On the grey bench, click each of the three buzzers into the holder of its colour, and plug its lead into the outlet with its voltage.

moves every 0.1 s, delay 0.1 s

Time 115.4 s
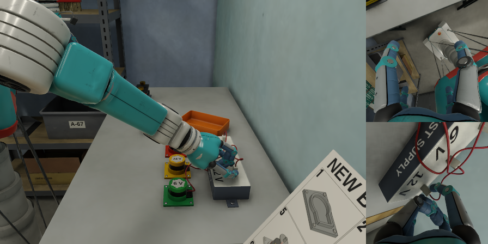C526 R527595381576563515564423498000t500524580i516500624m500495596r485500624e448514332 L390546485500600500549500413126t500573623i573500623m500427623r427500623e348459532

hold
R492489498t500500505
R485477497
R480468496
R479466497
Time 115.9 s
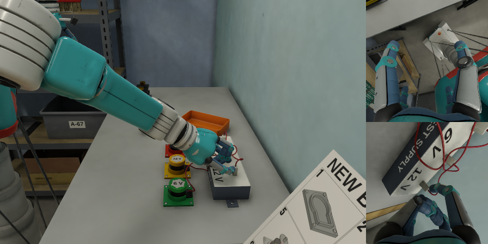C526 R524590381576563516564423498000t500524579i515500623m500495596r485500623e445511329 L390546485500600500549501413126t500573623i573500623m500427623r427500623e348459532

R483471498
R488480499t500499504
R494489499
R498495500
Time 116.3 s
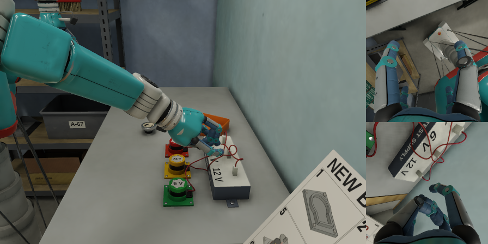C526 R517579380576563515564423498000t500524580i515500623m500495596r485500623e438506323 L390546485500600500549501413126t500573623i573500623m500427623r427500623e348459532

hold
Rt500500505
R499498499t500491522i501500500m500501508r498500500
R497493499499500503500t500464540i510500500m500530527r490500500
R494487499498500507500t500447542i518500500m500538525r482500500
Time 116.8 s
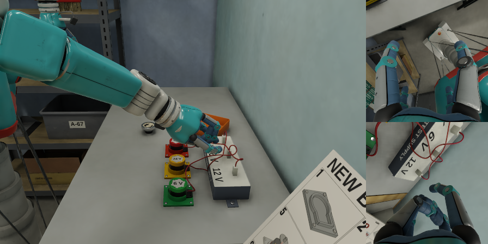C526 R516577380576563516564423498000t500524580i515500623m500495596r485500623e437506322 L390546485500600500549501413126t500573623i573500623m500427623r427500623e348459532

R491480499497500511500t500446532i525500500m500536513r476500500
R489476499497500514500t500456510i523500500m500530503r477500500
R489475500497500515500t500477502i516500500m500519501
R488475500497500516500
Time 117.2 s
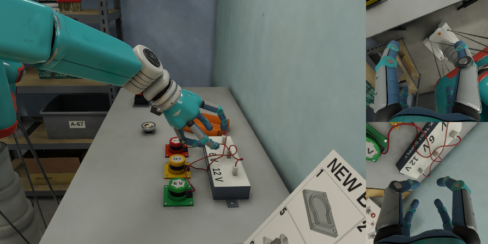C526 R512570379566574513575433500056t500466623i538500623m500535623r462500624e434503321 L390546485500600500549501413126t500573623i573500623m500427623r427500623e348459532

R489476500497500515500
R489478500498500513500t500498500r498500500e501491505
R491483501498500510500
R494488500499500507500
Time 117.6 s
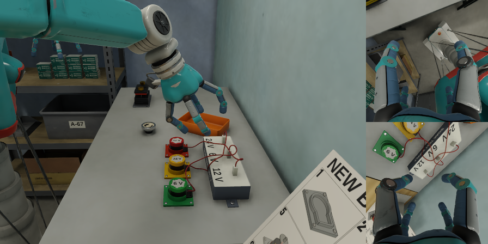C526 R508562379550586510586449503077t500455623i546500623m500546623r455500623e434499322 L390546485500600500549501413126t500573623i573500623m500427623r427500623e348459532

R497494500
R499497500500500501500
hold
hold
